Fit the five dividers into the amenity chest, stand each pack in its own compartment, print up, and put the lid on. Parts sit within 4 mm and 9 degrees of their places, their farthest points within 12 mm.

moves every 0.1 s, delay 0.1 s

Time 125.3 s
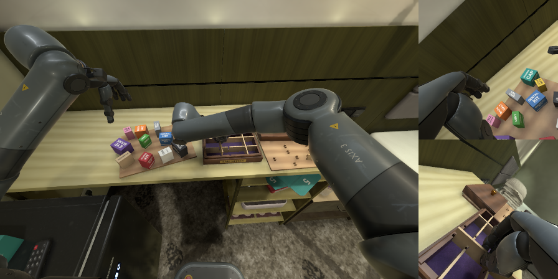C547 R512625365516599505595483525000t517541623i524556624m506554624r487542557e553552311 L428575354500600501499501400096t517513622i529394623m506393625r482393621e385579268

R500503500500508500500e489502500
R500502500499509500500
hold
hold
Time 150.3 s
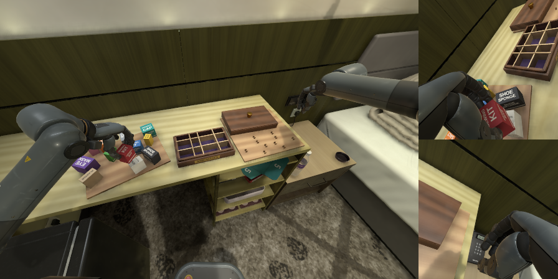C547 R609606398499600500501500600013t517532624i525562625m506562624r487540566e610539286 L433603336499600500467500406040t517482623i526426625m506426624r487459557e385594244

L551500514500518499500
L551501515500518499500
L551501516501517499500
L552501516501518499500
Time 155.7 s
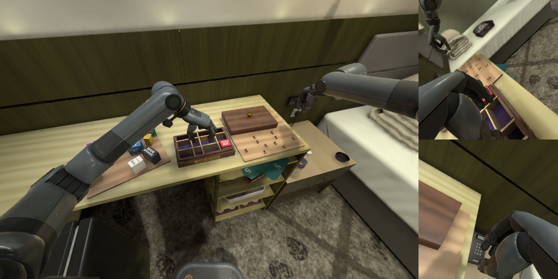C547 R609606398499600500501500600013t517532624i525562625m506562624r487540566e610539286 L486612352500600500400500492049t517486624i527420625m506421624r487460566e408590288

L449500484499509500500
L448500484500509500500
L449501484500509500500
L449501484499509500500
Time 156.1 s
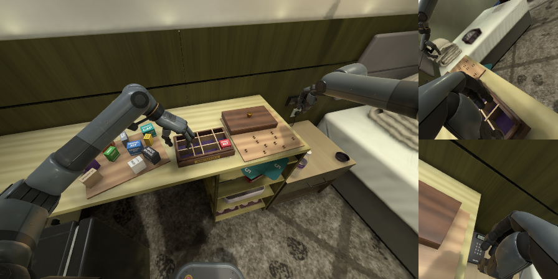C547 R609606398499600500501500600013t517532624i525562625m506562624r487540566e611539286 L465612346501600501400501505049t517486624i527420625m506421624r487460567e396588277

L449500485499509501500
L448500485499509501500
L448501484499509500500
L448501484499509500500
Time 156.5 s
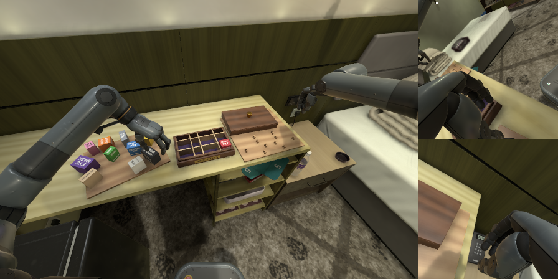C547 R609606398499600500501500600013t517532624i525562625m506562624r487540566e610539286 L445612340500600501401500516049t517486624i527420625m506421624r487460567e387585267

L449500484499509500500
L449500484500509500500
L449501484500509500500e485480481
L448501484499509500500e484470484
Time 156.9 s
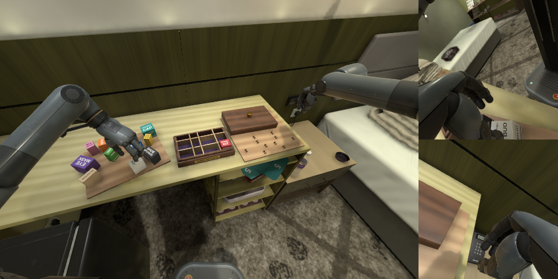C547 R609606398499600500501500600013t517532624i525562625m506562624r487540566e611539286 L421612332501600501405501531049t517486624i527420625m506421624r487460567e381579258

L448500485499508501500e486468485
L450501485500508501500e489470485
L452505485500507500500e492475487
L456511486499505500500
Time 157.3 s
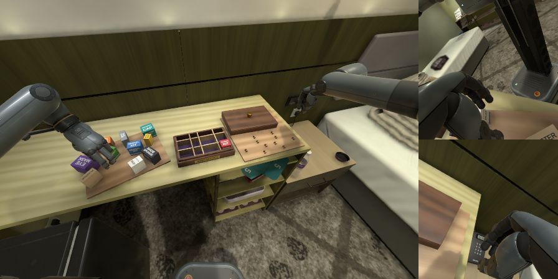C547 R609606398499600500501500600013t517532624i525562625m506562624r487540566e611539286 L399613326501600501409500542049t517486624i527420625m506421624r487460567e376566252

L469517490
L484520495500501501500
L495514498
hold
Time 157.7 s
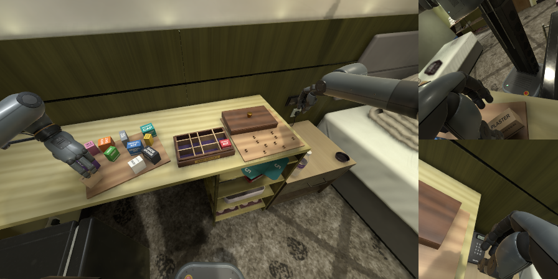C547 R609606398499600500501500600013t517532624i525562625m506562624r487540566e611539286 L391620323501600500410501544049t517486624i527420625m506421624r487460567e376567250

L501500500
hold
Lt500497500i500503500m500503500
Lt500495500i500505500m500505500
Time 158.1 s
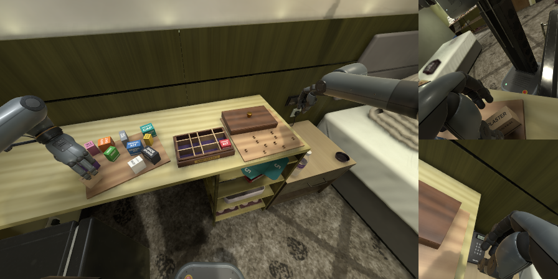C547 R609606398499600500501500600013t517532624i525562625m506562624r487540566e611539286 L391620323500600500410500544046t517484624i526422625m506422624r487460567e376567250

L500501499t500495500i500505500m500505500
L500504499t500499500i500501500m500501500
L500507499t500495499i500503499m500502499r500500499
L500509499t500499500i500502500m500502500r500499500
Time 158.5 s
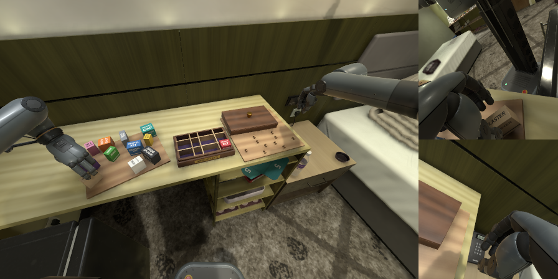C547 R609606398499600500501500600013t517532624i525562625m506562624r487540566e610539286 L390622322500600500410500544037t517480623i526426624m506426624r487460566e376568250

L500510499t500498500i500502500m500501500r500499500
L500510500t500495499i500503500m500503500r500500498
L500508500501501500500t500499500i500501500m500500501r500501500
Lt500501500i500499500
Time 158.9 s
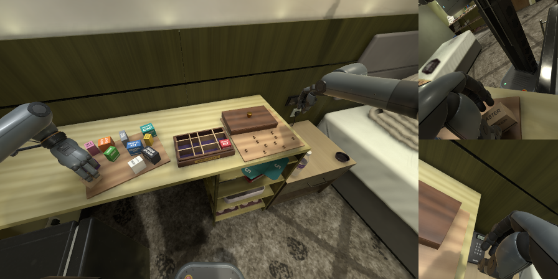C547 R609606398499600500501500600013t517532624i525562625m506562624r487540566e611539286 L390626322500600501410500545032t517477623i526429625m506428624r487460565e377570250

L500501500500500500500m500499500
Li500499500
hold
Lt500498500i500503500m500503500
Lt500495500i500505500m500505500
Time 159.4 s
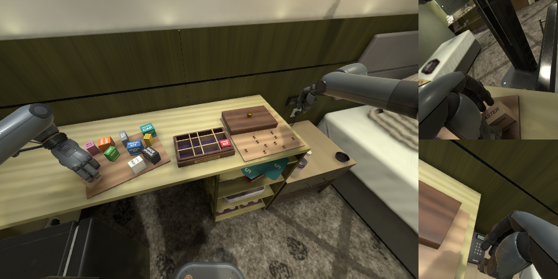C547 R609606398499600500501500600013t517532624i525562625m506562624r487540566e611539286 L390626322500600501410500545035t517479623i526428625m506428624r487460566e377570250

Lm500505500
Lt500496500i500505500m500505500
Lt500497500i500505500m500505500
Lt500497500i500505500m500505500
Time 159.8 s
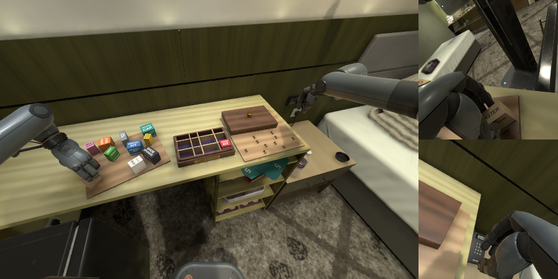C547 R609606398499600500501500600013t517532624i525562625m506562624r487540566e611539286 L390626323500600501410500545024t517474624i525434625m506434625r487460566e377570250

Lt500499500i500501500m500501500
Lt500495499i500501499m500501499r500499499
L500498500t501492498i500502499m500502499r500500497
L500487500i500503499
L500473500t501492498i500505499m500504498r500500497
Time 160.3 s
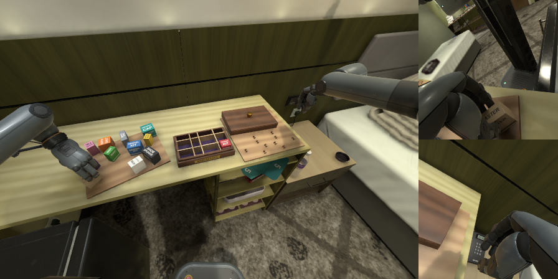C547 R609606398499600500501500600013t517532624i525562625m506562624r487540566e611539286 L391625322500600500410500545022t517473623i525434625m506435625r487460564e377569250

L503460502500499500500r500500497e497480501
L509454505500496500500t500493499r500500497e497470503
L520461513500487500500m500504499r500500497e498474503
L531475520500477500500e499486501
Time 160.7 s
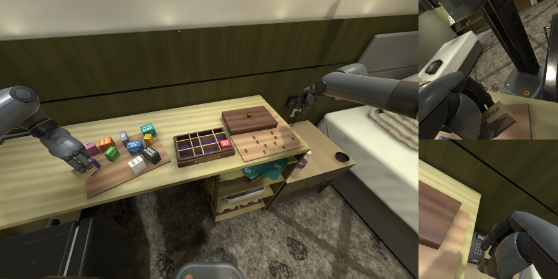C547 R609607398499600500501500600013t517532624i525562625m506562624r487540566e611539286 L393609324500600501408499540022t517473623i525435624m506435624r487460561e375560250

L536488523500471500500t501492498r500499497e500500500
L536494524500469500500
L535499523500468499500
L535499523501468500500r500499499
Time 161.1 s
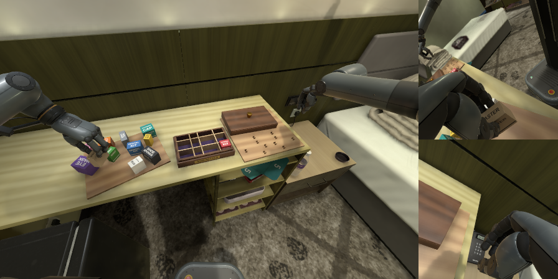C547 R609606398499600500501500600013t517532624i525562625m506562624r487540566e611539286 L408604334499600500400499499022t517473623i525435624m506435624r487459558e375559250

L536500523501467500500
L536500524501467500500
L536501524501468500500
L536501523501468500500
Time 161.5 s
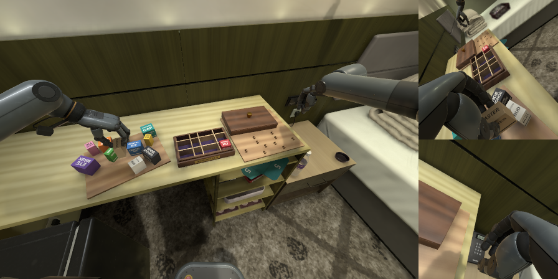C547 R609606398499600500501500600013t517532624i525562625m506562624r487540566e610539286 L423603344499600499412498452022t517473623i525435624m506435624r487458557e375557251

L536501523501468500500
L536500523501468500500
L537500524501468499500
L537500524502468500500
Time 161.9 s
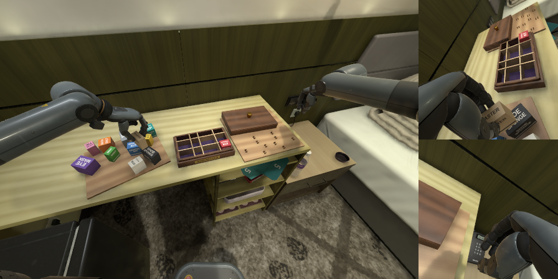C547 R609606398499600500501500600013t517532624i525562625m506562624r487540566e611539286 L440604355500600498449498414022t517473623i525435624m506435624r487458557e378562260

L537500524502468500500
L538500524501467500500
L538501524501467501500
L538502524501469501500
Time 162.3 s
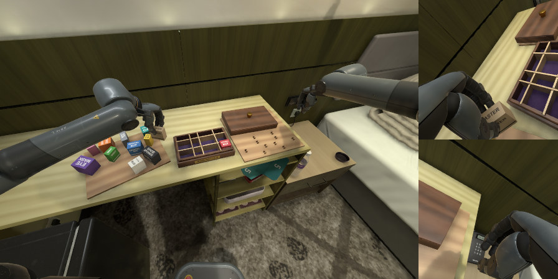C547 R609606398499600500501500600013t517532624i525562625m506562624r487540566e611539286 L456604365501600498494498400022t517473623i525435624m506435624r487458557e390574279

L539506524501472501500
L537512523501477501500
L526518515501487501500
L512520506
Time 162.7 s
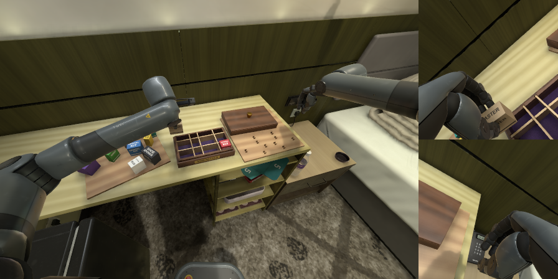C547 R609606398499600500501500600013t517532624i525562625m506562624r487540566e610539286 L469607374501600499526499403022t517473623i525435624m506435624r487458557e407580293

R498499500 L502514501501499500500
hold
hold
hold
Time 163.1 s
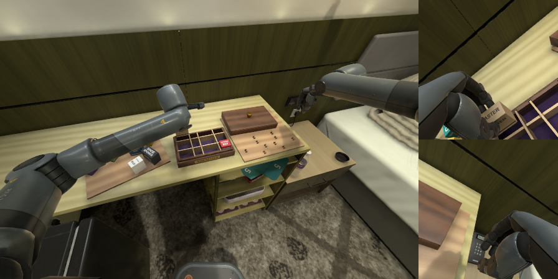C547 R609606398499600500501500600013t517532624i525562625m506562624r487540566e611539286 L471612375500600500528500404022t517473623i525435624m506435624r487458557e408581294

hold
R501499499
L500504500
L501512499500501500500
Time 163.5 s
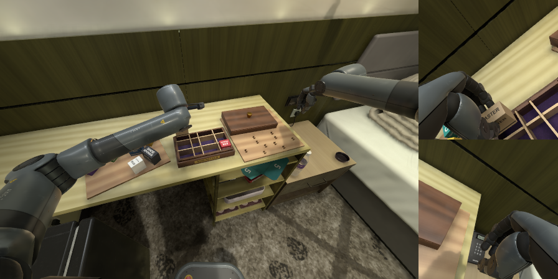C547 R609606398499600500501500600013t517532624i525562625m506562624r487540566e610539286 L471612375500600500528500404022t517473623i525435624m506435624r487458557e408582293

L501515499
L500511500501501499500e497502498
L500509500
L500511500500500500500
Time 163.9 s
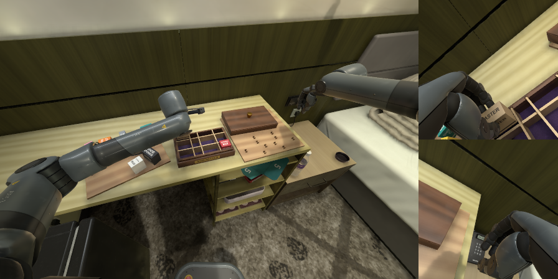C547 R609606398499600500501500600013t517532624i525562625m506562624r487540566e610539286 L471618375501600500526500404022t517473623i525435624m506435624r487458557e407582292

L500514500
L500516500
R500501500 L500515499
L500512499
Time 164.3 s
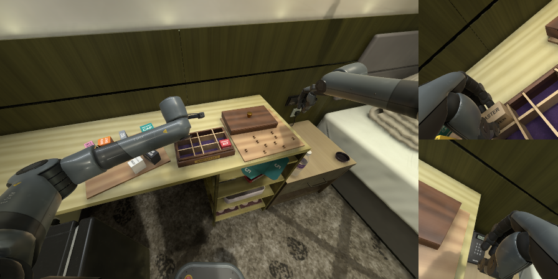C547 R609606398499600500501500600013t517532624i525562625m506562624r487540566e610539286 L471623375501600500526500404022t517473623i525435625m506435624r487458557e408585291

L500508500
L500503500
hold
hold
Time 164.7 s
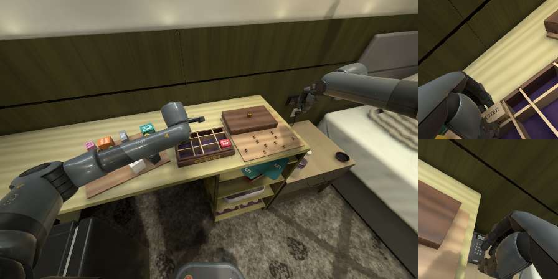C547 R609606398499600500501500600013t517532624i525562625m506562624r487540566e610539286 L471626375501600500526500404022t517473623i525435624m506435624r487458557e408586291

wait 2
L500500500t501494499i500503499m500502499r500499500
L500499500t500498500i500501500m500501500
Lt500501500i500499500m500499500r500501500
Lt500501500i500499500m500499500r500501500
Lt500502500i500498500m500498500
L500497500t500502500i500497500m500497500
L500486500t500505500i501494500m500494500r500500502
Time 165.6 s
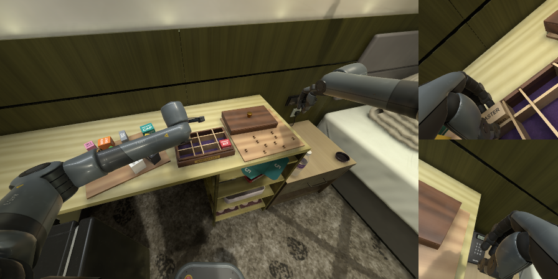C547 R609606398499600500501500600013t517532624i525562625m506562624r487540566e610539286 L471625375501600500526500404027t517476624i525432625m506433625r487458557e408586291

L497474499t500510500i501489500m500489500r500501505
L484470496t500515500i501485500m500485500r500501505e486486497
L469472492500499500500t500517500i502483500m500483500r500501506e476484489
R499499500 L457482488500498500500t500514500i501486500m500486500r500500505e470487479
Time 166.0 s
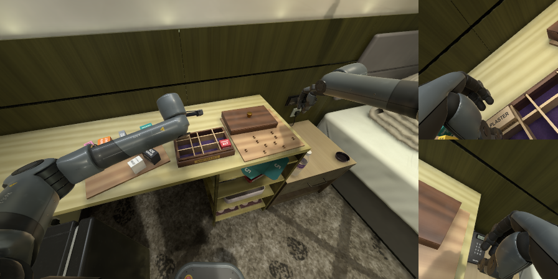C547 R609606398499600500501500600013t517532624i525562625m506562624r487540566e610539286 L467615373501600500527500404052t517488624i527419625m506419625r487459562e402581289

R498499500 L452492487m500491500e468489473
L450498487499499500500r500500502
L451500487499498500500
R502500499 L452500487
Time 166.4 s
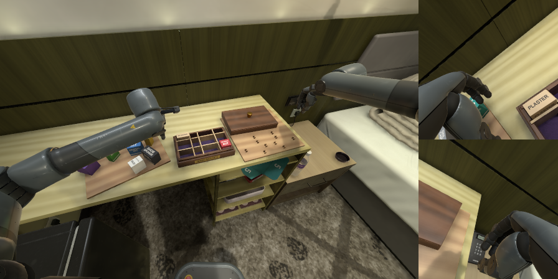C547 R609606398499600500501500600013t517532624i525562625m506562624r487540566e610539286 L444612367501600500529500404075t516499624i528408625m506408625r487460566e389576276

L451501486500499501500
L452506487500499501500
R499499500 L457511488500498500500e483481470
L470517492
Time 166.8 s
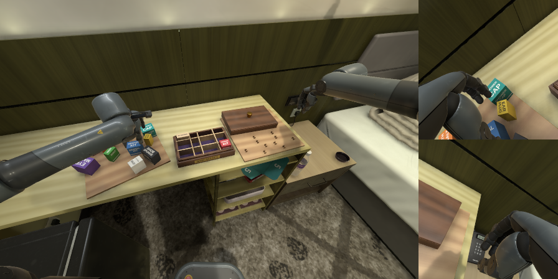C547 R609606398499600500501500600013t517532624i525562625m506562624r487540566e611539286 L426614362500600500531500405075t516499624i528408625m506407625r487460566e380568262

L485519496
L495514499
hold
hold
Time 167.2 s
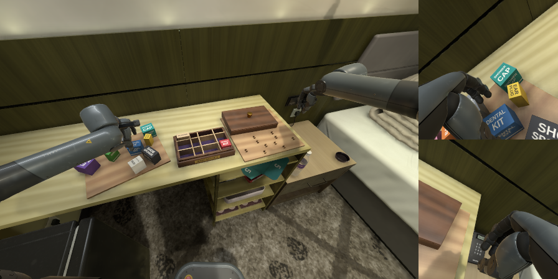C547 R609606398499600500501500600013t517532624i525562625m506562624r487540566e611539286 L420620361500600500531500405075t516499624i528408625m506407625r487460566e379568259

hold
hold
hold
L501503499t500495500i500505500m500505500
R500500500 L501507498t500490500i499511500m500511500
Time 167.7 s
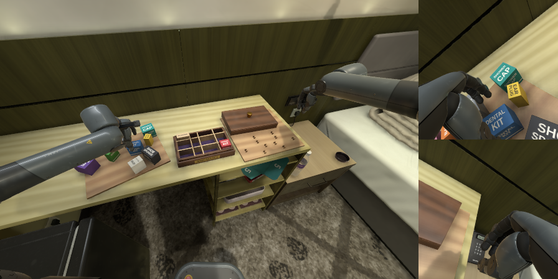C547 R609606398499600500501500600013t517532624i525562625m506562624r487540566e611539286 L420620361500600500532500405075t517499624i528408625m506408625r487460566e379569259

L500510498500501500500t500489500i499512500m500512500
L499510499t500489500i499511500m500512500
L500509499t500490500i499512500m500512500
L501507500t500491500i499512500m500513500
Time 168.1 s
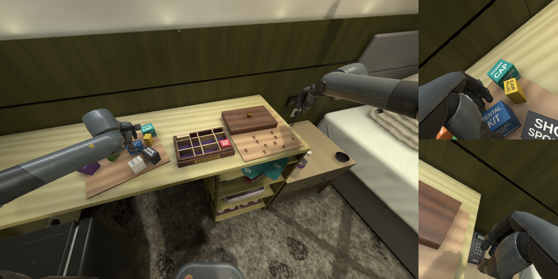C547 R609606398499600500501500600013t517532624i525562625m506562624r487540566e611539286 L420625360500600500531500405044t517484624i526425625m506424625r487460566e379570259

L500504500t500491500i499506500m500506500
L500501500t500498500i500501500m500501500
Lt501498499i500502499m500501499r500500499
R500500500 Lt501494498i500504498m500504498r500500497
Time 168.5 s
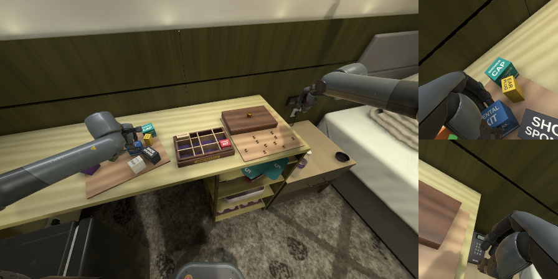C547 R609606398499600500501500600013t517532624i525562625m506562624r487540566e610539286 L420625360500600500531500405035t517481624i526430625m506429625r487460566e379571259

L500499500t501494499i500504499
L500488500t501492499i500505500m500505499r500500497
L500473500r500500497
L504460500t500492499r500500497
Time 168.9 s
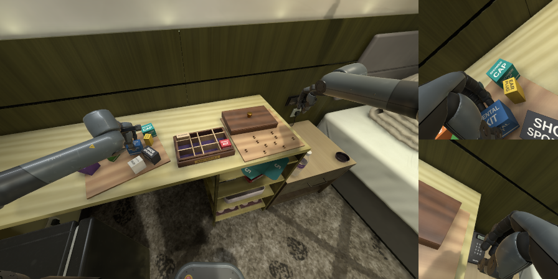C547 R609606398499600500501500600013t517532624i525562625m506562624r487540566e611539286 L420618360500600500531500405034t517481623i526431625m506431625r487460562e379569258

L510454499r500500497
L525461497
L539473495r500499497
L549486493499501500500e512510526
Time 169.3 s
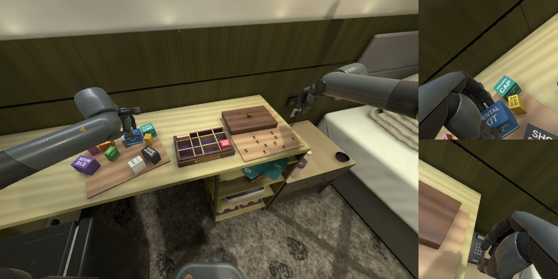C547 R609606398499600500501500600013t517532624i525562625m506562624r487540566e611539286 L430604359500600501531500405034t516481623i526431625m506431625r487459559e380566264

L553494492e516513529
L554498492500502500500t501492499r500499499e519515530
L554500492
L553501492500501500500
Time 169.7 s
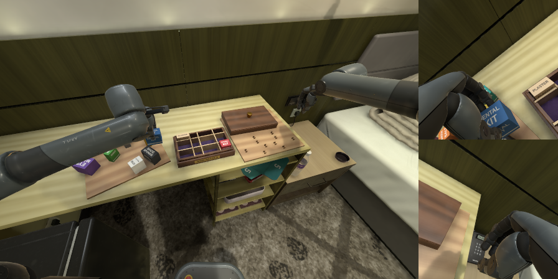C547 R609606398499600500501500600013t517532624i525562625m506562624r487540566e611539286 L453603355500600500529500404034t516481623i526431625m506431625r487458557e388572277

L553502492500501500500
L550507492
L545512493500501499500
L529517495
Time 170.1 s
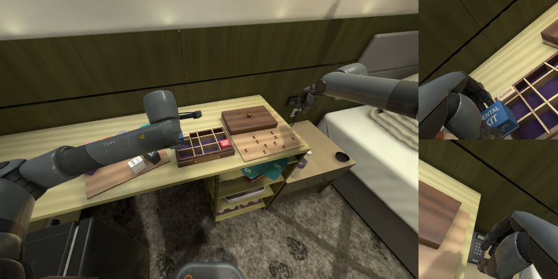C547 R609606398499600500501500600013t517532624i525562625m506562624r487540566e610539286 L476607352501600500528500404034t517481623i526431625m506431625r487458557e401579289

R499499500 L512520497500501500500e506506502
L502514499
hold
hold
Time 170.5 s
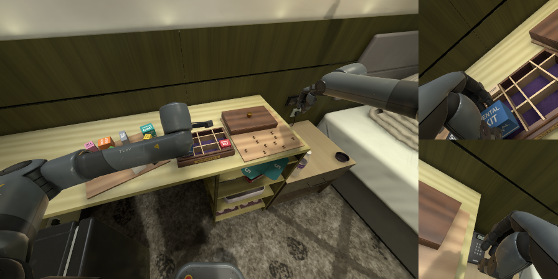C547 R609606398499600500501500600013t517532624i525562625m506562624r487540566e611539286 L478612352500600500527500404034t517481623i526431625m506431625r487458557e403581289

hold
R501500499 L500507500501499498500
L499514500
R500500500 L498514499501499498500
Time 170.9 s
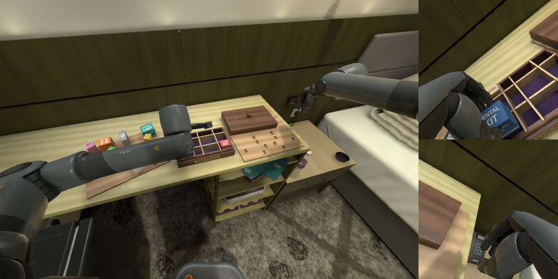C547 R609606398499600500501500600013t517532624i525562625m506562624r487540566e611539286 L477615352502600501528500404034t517481623i526431625m506431625r487458557e402583288

L499510500
L500510500
L501512500
L500515499
